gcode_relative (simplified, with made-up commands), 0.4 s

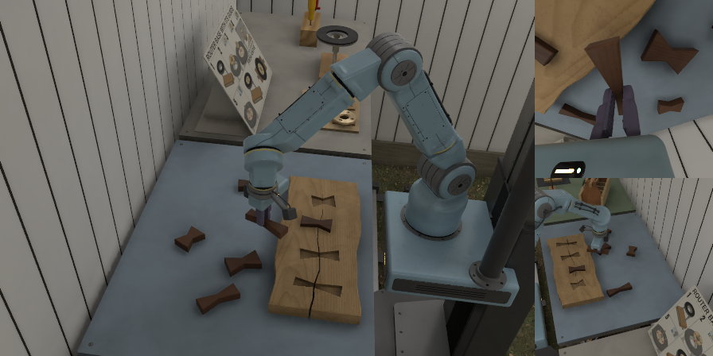R 505 224 91, 0 0 -100, 48 88 0, 12. Camera 388 1124 970, 9 -76 -64, -99 -14 3

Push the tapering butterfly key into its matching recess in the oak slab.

G91 G1 X-65.5 Y65.4 Z-2.1 A0.4 B-0.3 C11.4 S0.0
